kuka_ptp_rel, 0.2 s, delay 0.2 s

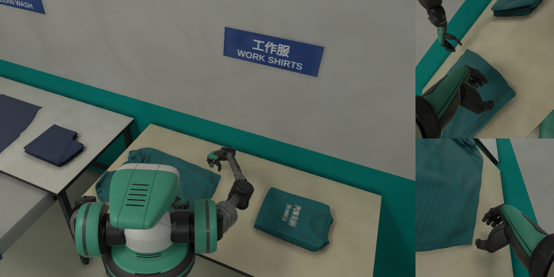R joints 69 36 -68 48 86 -46 -41, 680 -294 882, 11 -13 -98, 76 65 0, 47, tips 15 16 124, 21 78 125, 4 78 126, -13 78 122, -28 80 109. L joints 58 22 -84 114 30 -70 47, 356 -103 880, 1 2 -100, -71 71 1, 46, tips 15 -16 125, 21 -77 125, 4 -78 125, -13 -78 122, -28 -80 109. Torso joints 304. Base. Camera -776 -151 2336, 76 -5 -65, -5 -100 2

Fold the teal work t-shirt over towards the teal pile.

R: PTP_REL {A1 -0.29, A2 -0.59, A3 0.48, A4 -1.20, A5 0.73, A6 -0.08, A7 -1.42}
L: PTP_REL {A1 1.42, A2 1.15, A3 -0.88, A4 -1.34, A5 6.28, A6 5.06, A7 -9.90}
L: GRIP(46.5)
